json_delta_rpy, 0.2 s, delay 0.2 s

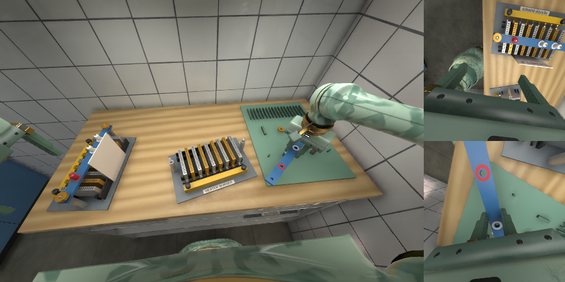R 393 -314 106, 0 0 -100, 77 64 0, 27. L 301 343 248, 1 0 -100, 98 -18 1, 110. Base. Camera 152 -7 516, 61 -6 -79, -10 -100 0

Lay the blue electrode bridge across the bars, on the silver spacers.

{"right": {"position": {"x": 4.0, "y": 28.5, "z": 8.1}, "rotation": {"roll": 0.4, "pitch": 0.1, "yaw": 16.9}, "grip": 0.00}}
